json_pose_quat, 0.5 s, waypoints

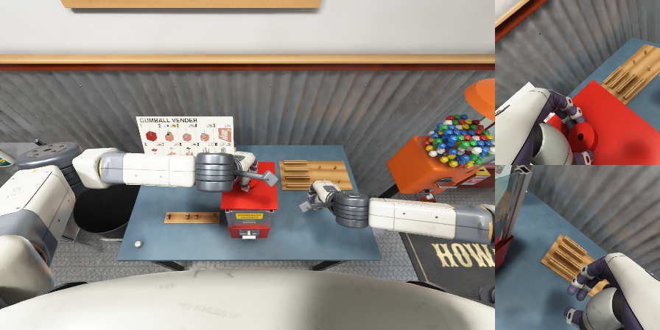R 399 -230 222, 0 0 -100, 100 0 0, 15, tips 15 32 124, 23 62 126, 6 62 126, -10 40 66, -21 39 60. L 411 -5 353, -4 -13 -99, -97 26 0, 33, tips 14 -22 124, 24 -69 125, 6 -70 125, -10 -43 56, -22 -42 51. Base. Head 0 56. Camera 121 0 863, 56 0 -83, 0 -100 0
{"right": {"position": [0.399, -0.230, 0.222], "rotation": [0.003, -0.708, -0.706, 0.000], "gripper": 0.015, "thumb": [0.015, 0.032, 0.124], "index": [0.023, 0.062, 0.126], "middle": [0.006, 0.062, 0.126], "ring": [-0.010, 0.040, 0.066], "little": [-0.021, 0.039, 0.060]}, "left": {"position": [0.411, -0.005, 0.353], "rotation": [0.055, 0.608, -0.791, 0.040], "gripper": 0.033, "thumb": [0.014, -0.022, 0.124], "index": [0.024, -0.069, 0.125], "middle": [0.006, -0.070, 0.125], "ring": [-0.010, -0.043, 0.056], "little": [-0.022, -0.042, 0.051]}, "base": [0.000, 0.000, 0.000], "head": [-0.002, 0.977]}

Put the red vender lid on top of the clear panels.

{"right": {"position": [0.400, -0.230, 0.222], "rotation": [-0.002, -0.709, -0.706, -0.003], "gripper": 0.014, "middle": [0.006, 0.062, 0.125]}, "left": {"position": [0.410, -0.007, 0.341], "rotation": [0.045, 0.614, -0.788, 0.034], "gripper": 0.018, "thumb": [0.017, -0.039, 0.120], "index": [0.022, -0.059, 0.123], "middle": [0.006, -0.063, 0.123], "little": [-0.021, -0.041, 0.052]}, "base": [0.000, -0.001, 0.000], "head": [-0.003, 0.977]}
